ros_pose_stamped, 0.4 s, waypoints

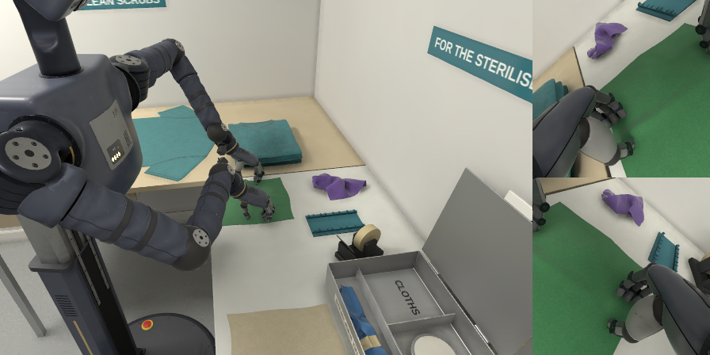R 396 225 865, -4 8 -100, 94 33 -1, 35, tips 15 22 124, 21 72 125, 4 73 124, -13 72 122, -28 74 109. L 354 414 865, 0 -9 -100, -99 -12 1, 34, tips 15 -24 124, 21 -74 125, 4 -72 124, -13 -70 122, -28 -72 109. Base. Camera 496 -663 1611, -6 83 -56, 100 6 -1
right_pose: {position: {x: 0.3959, y: 0.2248, z: 0.8655}, orientation: {x: -0.579, y: -0.814, z: -0.022, w: 0.039}}
right_gripper: {position: 0.0353}
right_thumb: {thumb_x: 0.0146, thumb_y: 0.0220, thumb_z: 0.1244}
right_index: {index_x: 0.0208, index_y: 0.0720, index_z: 0.1254}
right_middle: {middle_x: 0.0037, middle_y: 0.0725, middle_z: 0.1244}
right_ring: {ring_x: -0.0127, ring_y: 0.0724, ring_z: 0.1217}
right_little: {little_x: -0.0278, little_y: 0.0742, little_z: 0.1094}
left_pose: {position: {x: 0.3536, y: 0.4137, z: 0.8649}, orientation: {x: 0.748, y: -0.662, z: 0.030, w: 0.031}}
left_gripper: {position: 0.0344}
left_thumb: {thumb_x: 0.0151, thumb_y: -0.0237, thumb_z: 0.1238}
left_index: {index_x: 0.0211, index_y: -0.0741, index_z: 0.1252}
left_middle: {middle_x: 0.0039, middle_y: -0.0720, middle_z: 0.1242}
left_ring: {ring_x: -0.0126, ring_y: -0.0701, ring_z: 0.1220}
left_little: {little_x: -0.0276, little_y: -0.0724, little_z: 0.1091}
base: {forward: 0.0000, left: 0.0000, turn_left: 0.000}

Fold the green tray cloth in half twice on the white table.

right_pose: {position: {x: 0.3972, y: 0.2244, z: 0.8630}, orientation: {x: -0.580, y: -0.814, z: -0.020, w: 0.040}}
right_gripper: {position: 0.0376}
right_thumb: {thumb_x: 0.0148, thumb_y: 0.0222, thumb_z: 0.1245}
right_index: {index_x: 0.0207, index_y: 0.0719, index_z: 0.1254}
right_middle: {middle_x: 0.0039, middle_y: 0.0767, middle_z: 0.1276}
right_ring: {ring_x: -0.0127, ring_y: 0.0727, ring_z: 0.1217}
right_little: {little_x: -0.0283, little_y: 0.0735, little_z: 0.1094}
left_pose: {position: {x: 0.3536, y: 0.4144, z: 0.8624}, orientation: {x: 0.748, y: -0.662, z: 0.028, w: 0.034}}
left_gripper: {position: 0.0227}
left_thumb: {thumb_x: 0.0159, thumb_y: -0.0308, thumb_z: 0.1236}
left_index: {index_x: 0.0211, index_y: -0.0696, index_z: 0.1242}
left_middle: {middle_x: 0.0039, middle_y: -0.0695, middle_z: 0.1251}
left_ring: {ring_x: -0.0126, ring_y: -0.0675, ring_z: 0.1219}
left_little: {little_x: -0.0276, little_y: -0.0698, little_z: 0.1091}
base: {forward: 0.0001, left: 0.0000, turn_left: 0.000}
